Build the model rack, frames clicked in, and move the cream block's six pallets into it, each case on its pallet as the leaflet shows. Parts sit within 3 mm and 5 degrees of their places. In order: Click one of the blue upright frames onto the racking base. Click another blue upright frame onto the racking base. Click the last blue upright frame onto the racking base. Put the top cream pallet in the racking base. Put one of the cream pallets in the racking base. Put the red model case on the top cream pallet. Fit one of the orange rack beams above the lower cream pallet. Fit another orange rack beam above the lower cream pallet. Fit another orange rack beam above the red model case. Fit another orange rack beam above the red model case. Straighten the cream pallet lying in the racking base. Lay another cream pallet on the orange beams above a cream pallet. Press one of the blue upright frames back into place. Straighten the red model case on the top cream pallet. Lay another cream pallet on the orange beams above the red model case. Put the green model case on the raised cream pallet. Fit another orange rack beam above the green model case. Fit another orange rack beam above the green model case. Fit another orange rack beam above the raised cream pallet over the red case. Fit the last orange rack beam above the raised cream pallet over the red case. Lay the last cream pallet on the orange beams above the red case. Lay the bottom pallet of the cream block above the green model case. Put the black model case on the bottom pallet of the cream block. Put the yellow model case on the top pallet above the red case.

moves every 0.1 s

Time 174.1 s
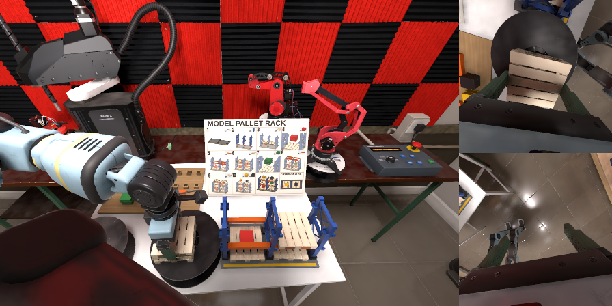C540 R619576237500600501590500456110e633545164 L464623306500600500506500400099e389549312 E527540

L512465497500501500500
L521460494e517481512
L528457491500501500500e528477517
L533458488500501500500e535475519
L536466481500502500500e545476519
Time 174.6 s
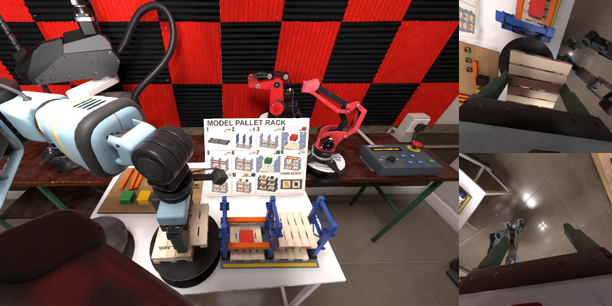C541 R619575237500600501590500456110e632545164 L478600302500600501505501400099e400539319 E527540

L541474476
L542489469499501500500
L541501465499501500500
L541509465e566497509
L540515467500501499500e566501503
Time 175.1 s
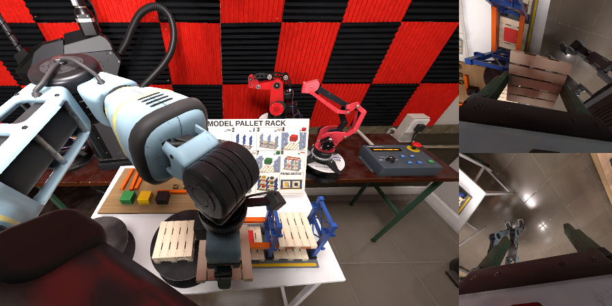C540 R619576237500600501590500456110e633545164 L500599285499600501503501400099e434532328 E527540

L537526478e555513501
L531538492499501499500e540523499
L523544509
L516542523500501499500
L508530534
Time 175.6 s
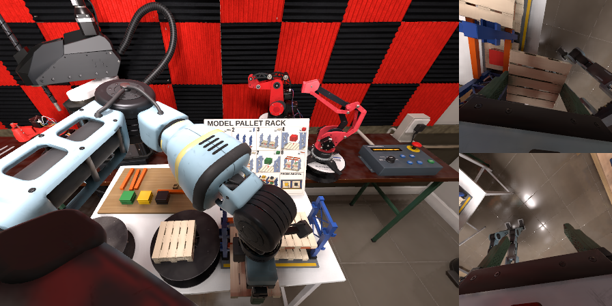C540 R619576237500600501590500456110e632545164 L514619286500600500501500400099e452543328 E527540

L503516542
L500508546e479500502
L499505545
L499505538
L499508530
